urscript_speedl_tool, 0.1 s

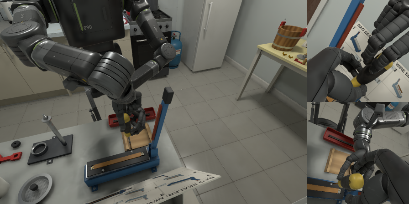R -97 375 331, 0 99 -17, 2 17 99, 52, tips 15 13 124, 24 80 125, 6 80 125, -10 41 66, -22 39 60. L -96 440 336, -30 20 -93, -95 2 31, 22, tips 15 -29 124, 24 -66 125, 7 -65 125, -10 -43 56, -22 -42 51. Base. Camera 659, -1 68 74, 100 1 0

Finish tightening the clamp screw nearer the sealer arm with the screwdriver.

speedl(in_tool([-0.008, 0.007, -0.005, -0.02, -0.12, -0.29]), a=5) # right
rq_move(115) # right
set_thumb([0.000, 0.000, 0.000]) # right
set_index([0.000, 0.000, 0.000]) # right
set_middle([0.000, 0.000, 0.000]) # right
set_ring([0.000, 0.000, 0.000]) # right
set_little([0.000, 0.000, 0.000]) # right
speedl(in_tool([0.000, 0.000, 0.000, 0.00, 0.00, 0.00]), a=5) # left
rq_move(237) # left
set_thumb([0.000, 0.000, 0.000]) # left
set_index([0.000, 0.000, 0.000]) # left
set_middle([0.000, 0.000, 0.000]) # left
set_ring([0.000, 0.000, 0.000]) # left
set_little([0.000, 0.000, 0.000]) # left
set_base([0.000, 0.000, 0.00])
